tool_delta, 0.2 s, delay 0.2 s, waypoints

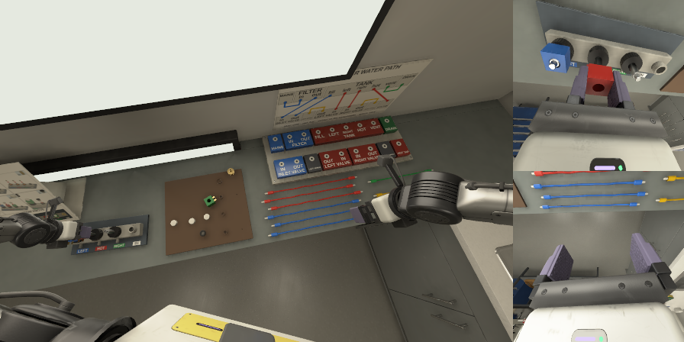R 307 506 93, -4 100 8, 94 1 33, 94. L -621 715 42, 0 100 0, 99 0 14, 33. Base. Head 12 69. Camera 838, 0 93 36, 100 0 0

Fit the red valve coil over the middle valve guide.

R500500500 L500500514500499500467 B500500500
